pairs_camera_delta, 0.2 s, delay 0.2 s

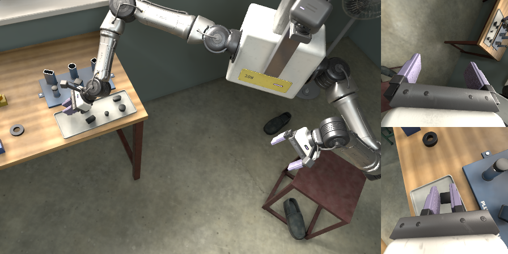R -508 -77 1263, -84 44 32, -28 -85 45, 23. L 313 88 1021, -69 41 60, -56 -82 -8, 94. Camera 1175, 16 -51 -85

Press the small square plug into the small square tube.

R: position x=+29 y=-79 z=-19 rotation rx=-2.5 ry=+7.6 rz=+12.6 grip=-23 | L: position x=+0 y=+0 z=+0 rotation rx=+0.0 ry=+0.0 rz=-0.1
